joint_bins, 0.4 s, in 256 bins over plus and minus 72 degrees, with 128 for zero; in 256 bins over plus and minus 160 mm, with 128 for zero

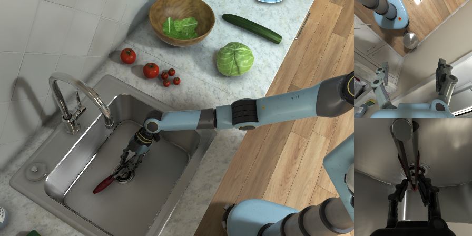R joints 42 20 34 48 -52 -59, 673 -387 786, 55 28 -79, -46 89 0, 26. L joints 11 132 140 127 -66 38, 268 331 1183, 0 0 -100, 0 100 0, 104. Torso joints 489. Camera 683 69 1915, -20 -47 -86, -96 26 8

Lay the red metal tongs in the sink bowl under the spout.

128 128 128 128 128 128 40 128 127 128 128 128 128 255 125
